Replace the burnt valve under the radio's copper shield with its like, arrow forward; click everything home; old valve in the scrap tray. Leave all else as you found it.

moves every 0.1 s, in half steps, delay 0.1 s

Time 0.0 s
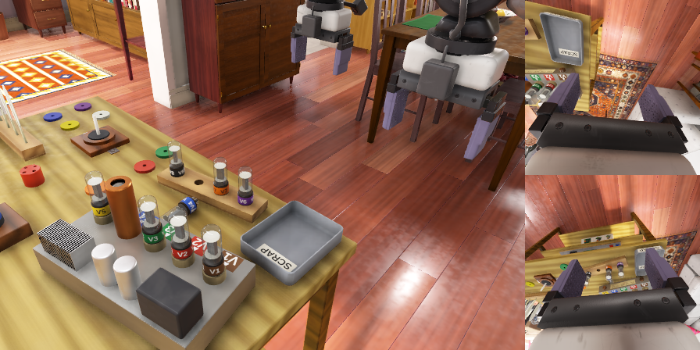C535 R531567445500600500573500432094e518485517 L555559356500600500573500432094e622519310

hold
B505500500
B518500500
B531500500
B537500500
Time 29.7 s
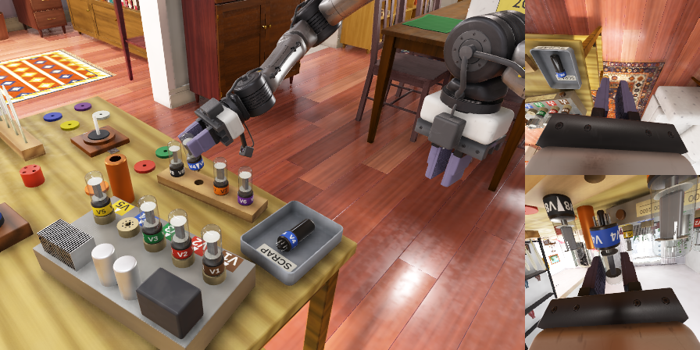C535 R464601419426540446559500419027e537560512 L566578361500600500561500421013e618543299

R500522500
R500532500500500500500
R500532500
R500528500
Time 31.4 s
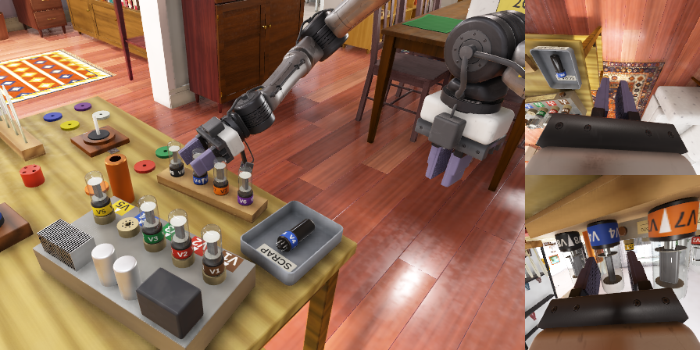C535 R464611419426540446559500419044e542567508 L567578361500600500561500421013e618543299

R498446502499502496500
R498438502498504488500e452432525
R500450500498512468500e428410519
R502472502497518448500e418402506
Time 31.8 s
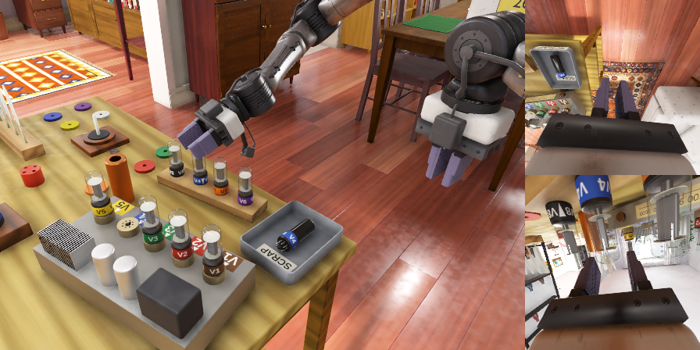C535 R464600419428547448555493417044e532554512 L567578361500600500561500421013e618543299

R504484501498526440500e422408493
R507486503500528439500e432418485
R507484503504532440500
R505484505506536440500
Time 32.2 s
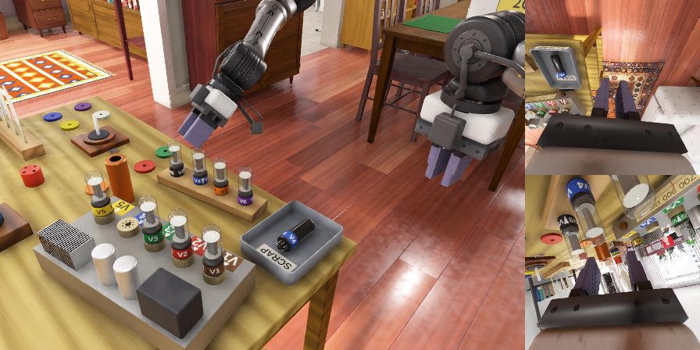C535 R465597419443571459534475409044e521541511 L566578361500600500561500421013e618543299

R505484505506538442500
R507484505509540446500
R509496505513542447500
R509506503515544449500
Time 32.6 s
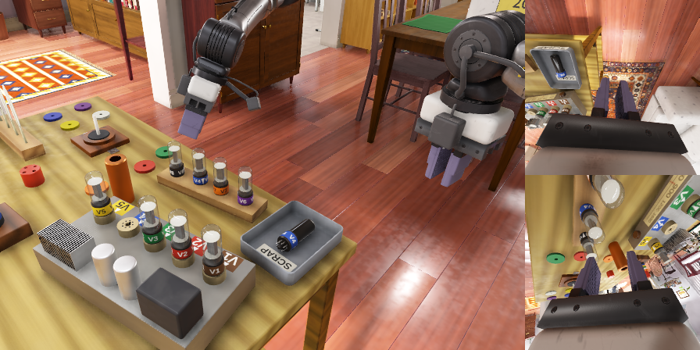C535 R466594421466591477497474403044e514536506 L566578361500600500561500421013e618543299

R509518503518544452500
R509522505521544458500
R507524505519534468500
R505524503513522480500
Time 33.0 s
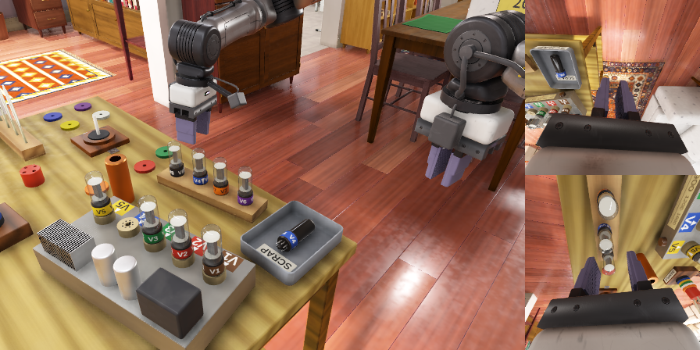C535 R467597421494600495461493408044e511546496 L566578361500600500561500421013e618543299

R502522502507510491500
R502520502504504497500
hold
R500504500
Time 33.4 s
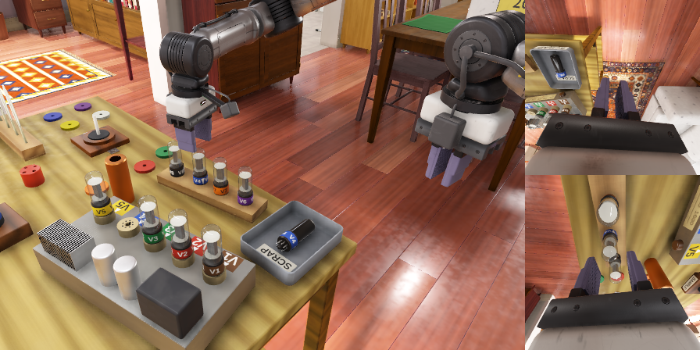C535 R468602422500600500455500411044e511550491 L566578361500600500561500421013e618543299

hold
hold
R503518504
R505536505
R507554505
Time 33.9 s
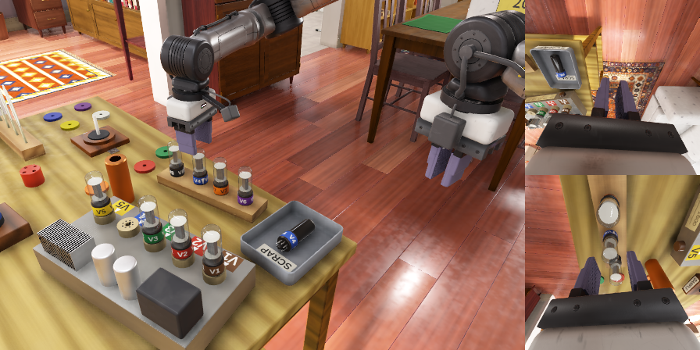C535 R468605422500600500455500411044e511551491 L566578361500600500561500421013e618543299

R504558501
R502552500
R500538500
R500520500
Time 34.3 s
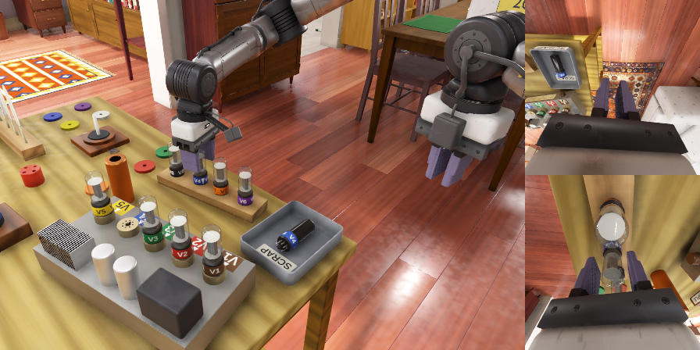C535 R469615422500600500455500411044e513555490 L566578361500600500561500421013e618543299

hold
hold
R500498500500500500476
hold
hold
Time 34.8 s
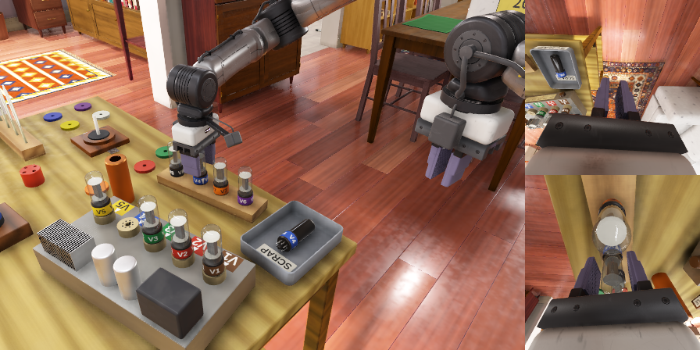C535 R469616422500600500455500411044e514556489 L566578361500600500561500421013e618543299

hold
hold
hold
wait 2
R498484500500500500490
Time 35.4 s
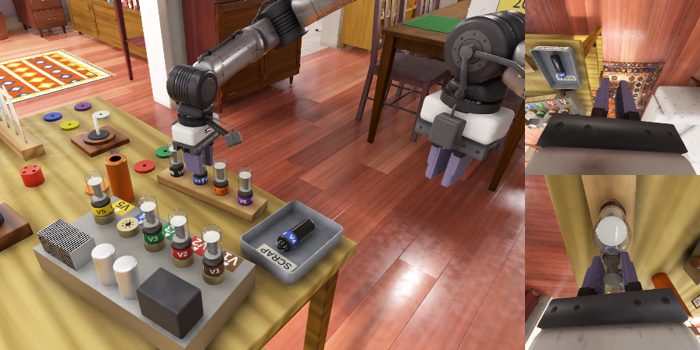C535 R469616422500600500455500411028e514556489 L566578361500600500561500421013e618543299

R498468498500496500500
R491454485500478500500
R485450470500454500500
R477450447500428500500
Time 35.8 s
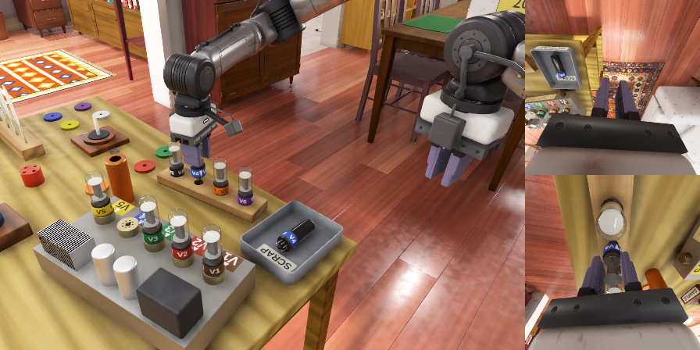C535 R468609421500600500464500407027e512554490 L566578361500600500561500421013e618543299

R468452433500412500500
R462454421500402500500
R460458420500400500500
R461462417500400500500
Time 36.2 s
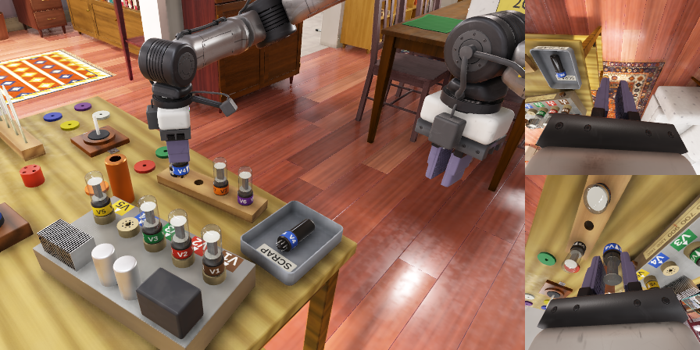C535 R461600407500600500527500404027e506552478 L566578361500600500561500421013e618543299

R461464417500400500500
R459464416500400500500
R459468418500400500500
R462472419500402502500
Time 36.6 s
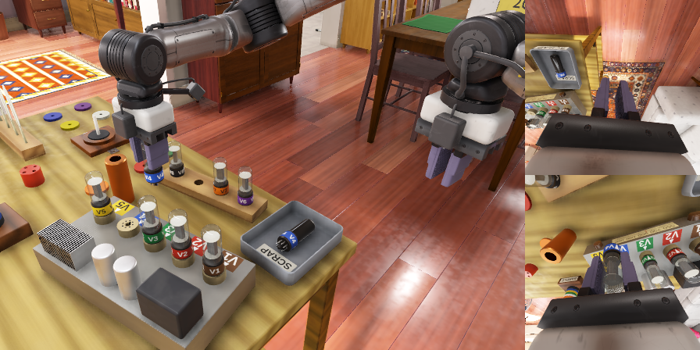C535 R453592390501600500583500444027e499549459 L566578361500600500561500421013e618543299

R464480423498410502500
R471492438498428500500
R478504455500446500500
R488514478500468502500
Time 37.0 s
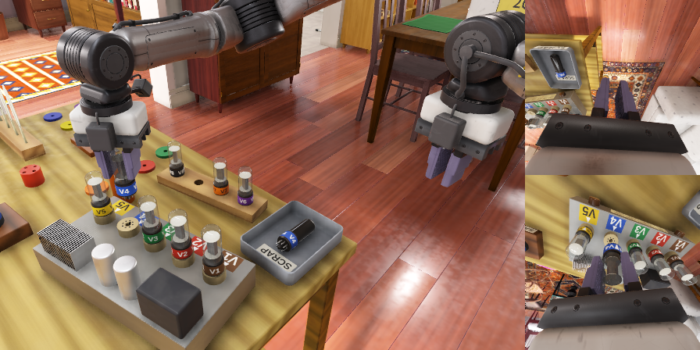C535 R446589375501600500600499500027e497544441 L566578361500600500561500421013e618543299

R497520492
R500522500500498500500
R500520500
hold
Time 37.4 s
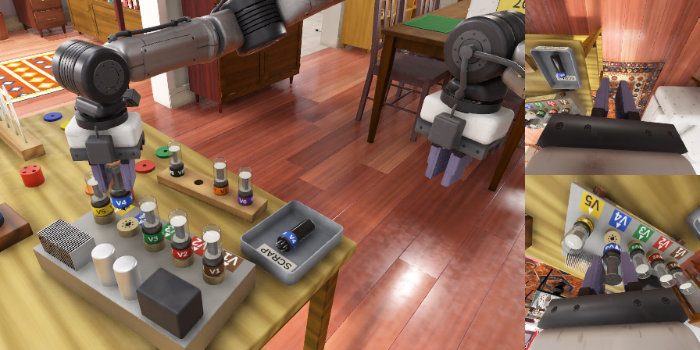C535 R445593373500600500600500509027e497544436 L567578361500600500561500421013e618543299

R500504500
hold
hold
R500514500
R500528500500502500500
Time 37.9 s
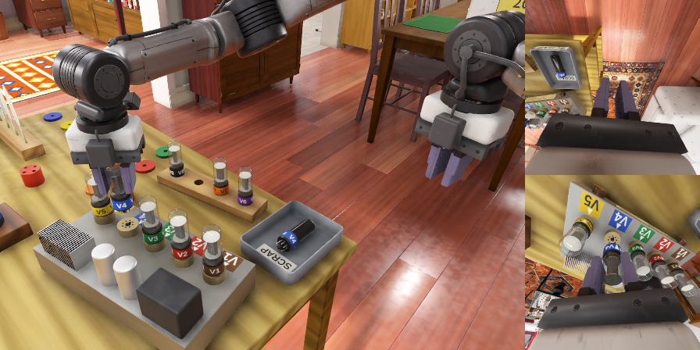C535 R445594373500600500600500509027e498545435 L566578361500600500561500421013e618543299

R500534500
R500532500498502500500
R500528502
R500522502
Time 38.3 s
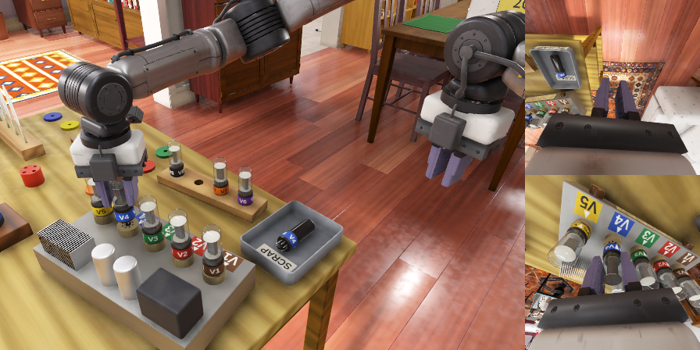C535 R445601373500600499600500508027e499546434 L566578361500600500561500421013e618543299

R500520502
R502520502
R505522503
R507528507
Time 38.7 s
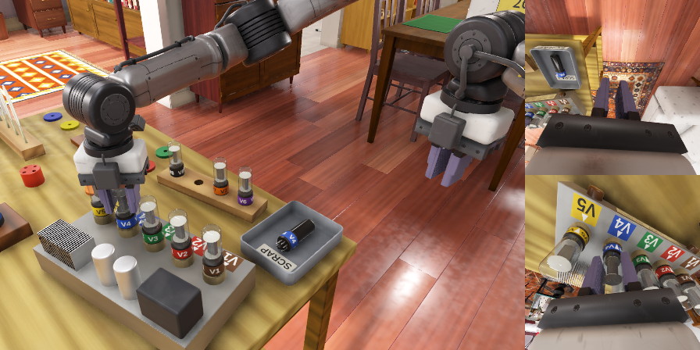C535 R445604373500600499600500508027e500548434 L566578361500600500561500421013e618543299

R510536510
R512542512
R513544514500500500500
hold
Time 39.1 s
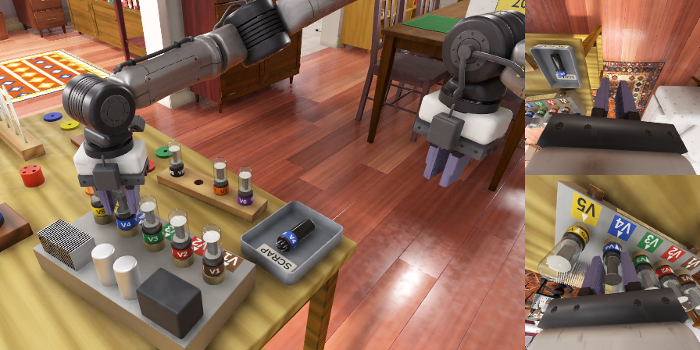C535 R445604373500600499600500508027e500548434 L566578361500600500561500421013e618543299

hold
R510532510
R507522507
R503512504
R500502502500500500517
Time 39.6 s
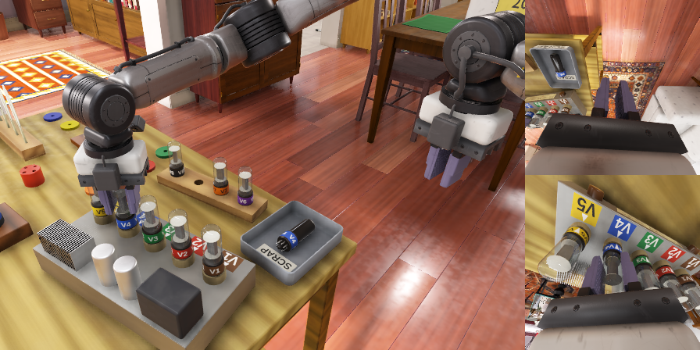C535 R445604373500600500600500508027e500548434 L566578361500600500561500421013e618543299

R500500500
hold
hold
hold
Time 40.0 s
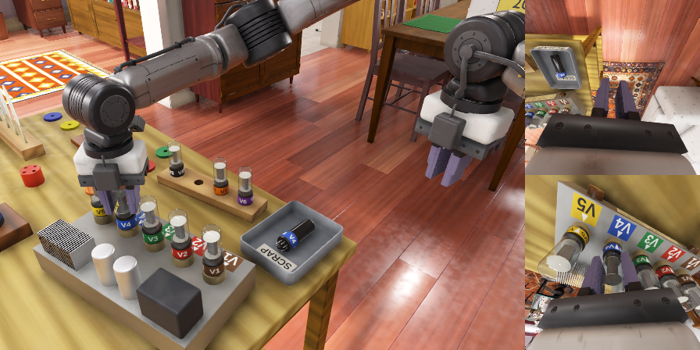C535 R445604373500600500600500508033e500548433 L566578361500600500561500421013e618543299

hold
hold
hold
R500484500
R500464502
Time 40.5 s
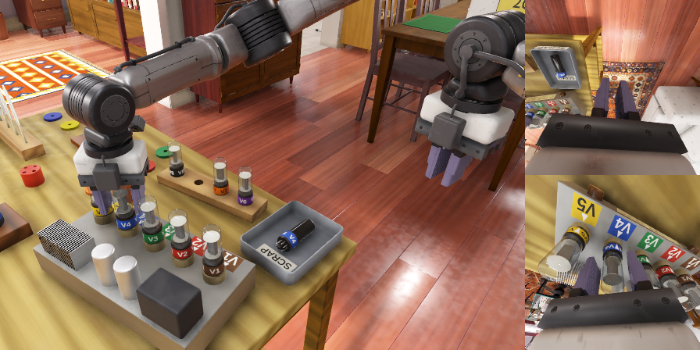C535 R445604373500600500600500508044e500548433 L566578361500600500561500421013e618543299

R498436502500504500500e485474519
R495418507500510500504
R491410518500520500500
R487418531500526500507
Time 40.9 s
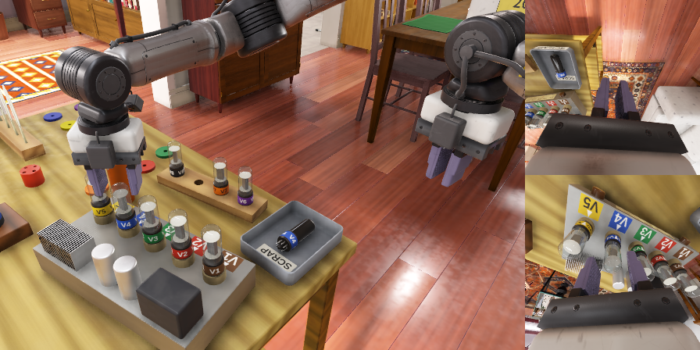C535 R444592374500600500600500505044e497544437 L566578361500600500561500421013e618543299

R481440552500528498500
R472468572500528498510
R465500587502532498500
R462526594502534500500
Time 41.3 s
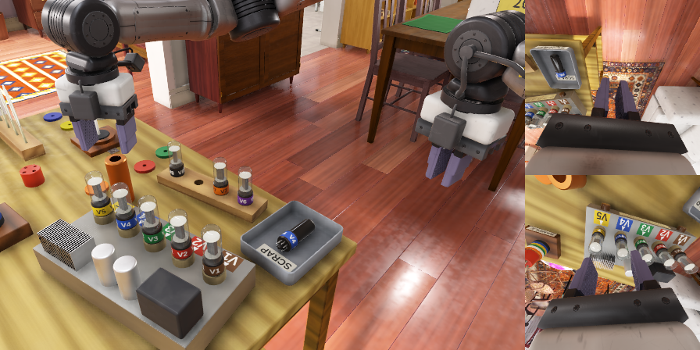C535 R440579384500600499599500485054e495539445 L566578361500600500561500421013e618543299

R462546594500534500500
R463558590500534500500
R469564579500532500500
R475562563500530500500
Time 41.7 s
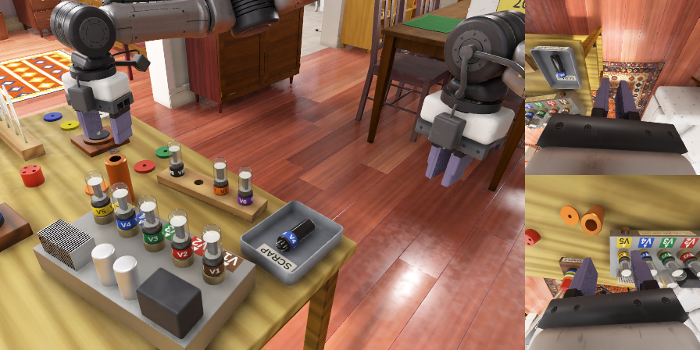C535 R433587403500600500592500462054e495541455 L566578361500600500561500421013e618543299

R483554542500520500500
R492542522500512500500
R497530507
R500522502
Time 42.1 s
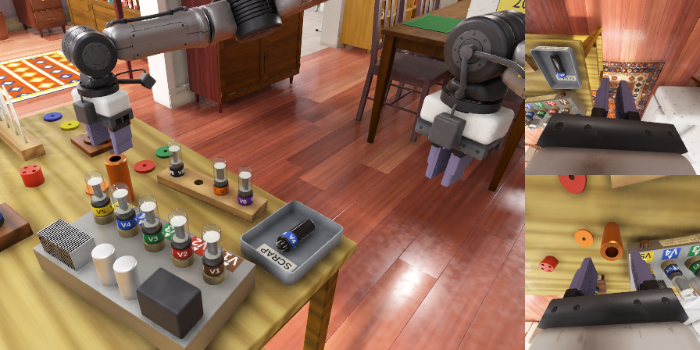C535 R429599413501600499585499447054e497544457 L566578361500600500561500421013e618543299

R500512500
hold
hold
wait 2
R500510500
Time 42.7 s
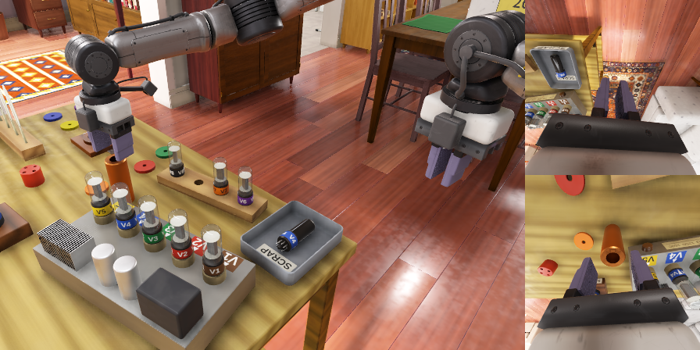C535 R429601413500600499585499447054e497545456 L566578361500600500561500421013e618543299

R500524498
R500540498
R500548498
R500548500
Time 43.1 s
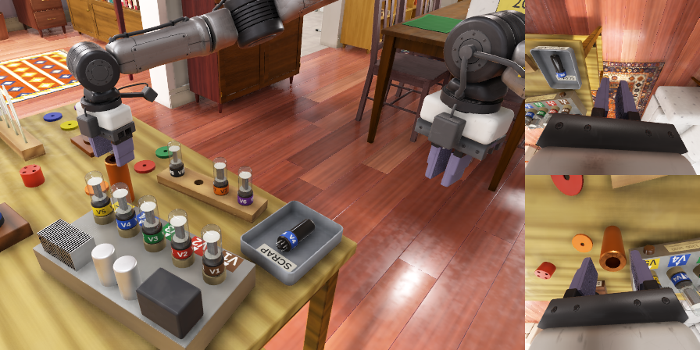C535 R429606413500600499585499447054e498546454 L566578361500600500561500421013e618543299

R500544500
R500534500
R500524500
R500512500
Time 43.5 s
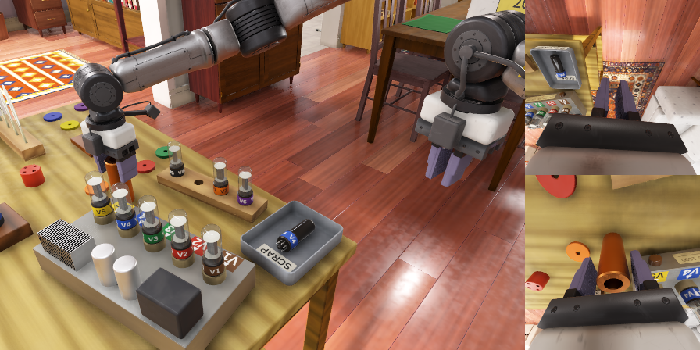C535 R429615413501600499585499447054e499549450 L566578361500600500561500421013e618543299

R500504500
hold
R500500500500500502479
hold
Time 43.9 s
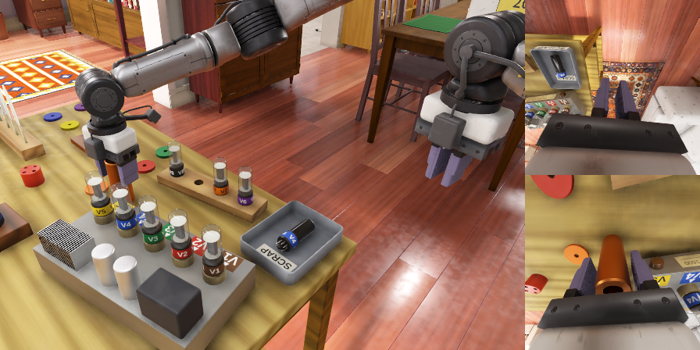C535 R429616412500600500585499447054e499549449 L566578361500600500561500421013e618543299

hold
hold
hold
hold
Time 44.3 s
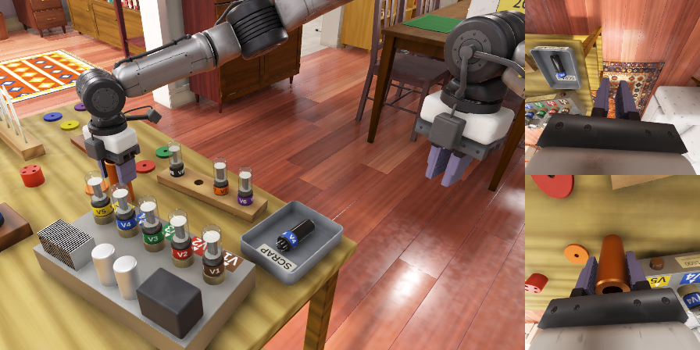C535 R429616413500600500585500447041e499550449 L566578361500600500561500421013e618543299

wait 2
R500482500
R502462498
R509436492e490480538
R519420482e489476543
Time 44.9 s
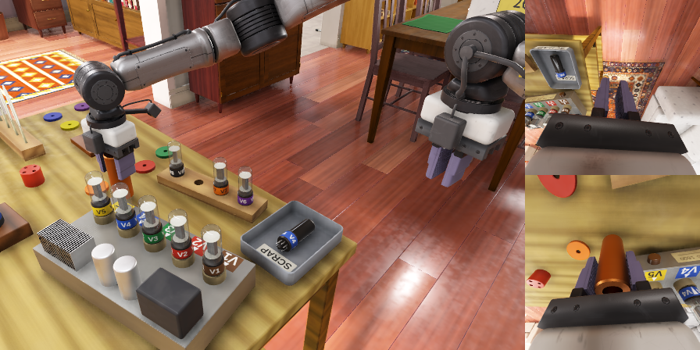C535 R429611412499600500585500447041e499549452 L566578361500600500561500421013e618543299

R535412467
R547410453
R555412444
R554414436
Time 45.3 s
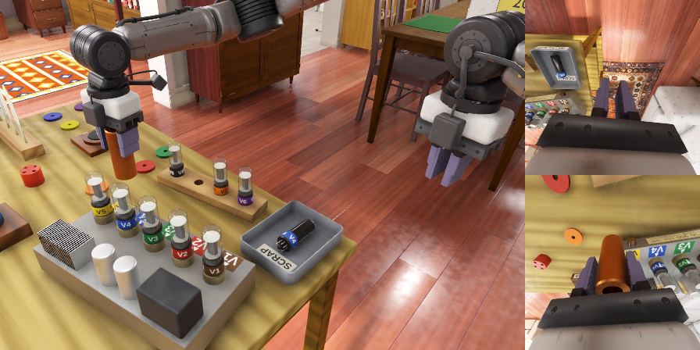C535 R437593405499600500585501447041e497545460 L566578361500600500561500421013e618543299

R548418427
R540424418
R529438408
R514456406
